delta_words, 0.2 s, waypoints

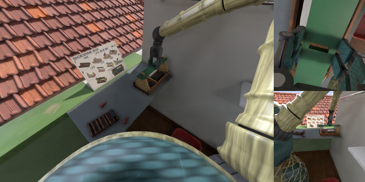R 143 435 663, 0 100 0, 77 0 -64, 58. Base. Camera 609, 0 76 66, 100 0 0

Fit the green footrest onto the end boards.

R left 1 down 4 tipaway 0 close 9 B500500500
